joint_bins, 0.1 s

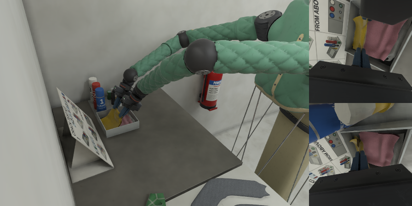R joints 62 49 -80 88 67 -41 -68, 921 -284 96, 49 33 -81, -78 -23 -58, 2. L joints 94 -4 -132 76 -121 51 -151, 890 -195 97, 59 1 -81, -78 -24 -58, 3. Torso joints 860. Base. Camera 915 818 838, -17 -82 -55, -98 18 3

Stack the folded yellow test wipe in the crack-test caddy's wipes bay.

127 129 127 129 129 126 128 0 127 128 129 128 131 128 126 0 128 128 128 128
